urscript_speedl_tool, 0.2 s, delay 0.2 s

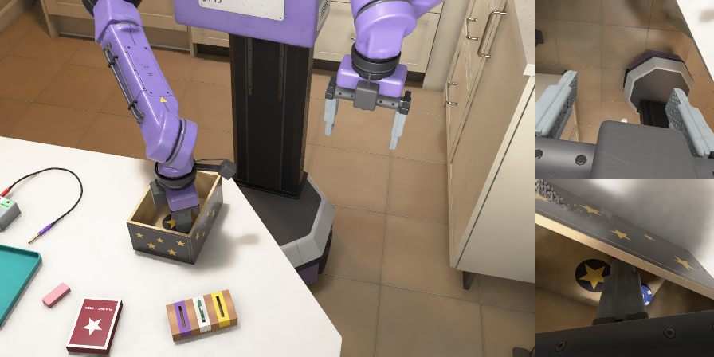R -144 794 666, 0 100 0, 35 0 -94, 0. L 160 576 680, 0 100 0, -95 0 30, 94. Camera 828, 1 71 70, 100 -2 0

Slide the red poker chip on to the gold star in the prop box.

speedl(in_tool([-0.004, -0.013, 0.024, 0.00, 0.00, 0.00]), a=5) # right
rq_move(254) # right
speedl(in_tool([0.000, 0.000, 0.000, 0.00, 0.00, 0.00]), a=5) # left
rq_move(0) # left
